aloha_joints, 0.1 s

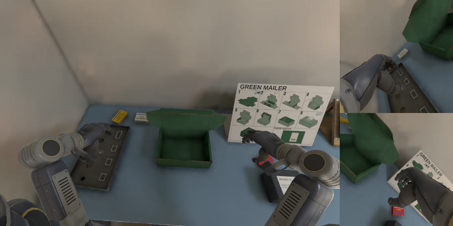R joints 22 2 12 124 33 -91 -38, 408 -276 972, 16 4 -99, 95 26 17, 58, tips 15 10 124, 21 83 126, 4 83 125, -13 84 122, -28 86 109. L joints 34 1 -1 125 33 -90 -37, 406 277 971, 16 -5 -99, -95 26 -17, 58, tips 15 -10 125, 21 -84 126, 4 -83 126, -13 -84 122, -27 -86 109. Torso joints 644. Base. Camera 117 11 1502, 65 4 -76, 6 -100 0
[0.588, 0.017, -0.022, 2.187, 0.569, -1.573, -0.638, 0.60, 0.015, -0.010, 0.125, 0.021, -0.084, 0.126, 0.004, -0.083, 0.126, -0.013, -0.084, 0.122, -0.027, -0.086, 0.109, 0.379, 0.038, 0.217, 2.164, 0.584, -1.589, -0.662, 0.61, 0.015, 0.010, 0.124, 0.021, 0.083, 0.126, 0.004, 0.083, 0.125, -0.013, 0.084, 0.122, -0.028, 0.086, 0.109, 0.644, 0.000, 0.000, 0.000]

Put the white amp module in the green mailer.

[0.588, 0.021, -0.022, 2.179, 0.569, -1.571, -0.640, 0.60, 0.015, -0.011, 0.125, 0.021, -0.084, 0.126, 0.004, -0.084, 0.126, -0.012, -0.083, 0.122, -0.027, -0.086, 0.109, 0.375, 0.039, 0.213, 2.162, 0.579, -1.586, -0.657, 0.61, 0.015, 0.010, 0.124, 0.021, 0.084, 0.126, 0.004, 0.083, 0.125, -0.013, 0.084, 0.122, -0.028, 0.085, 0.109, 0.645, -0.002, -0.002, 0.000]
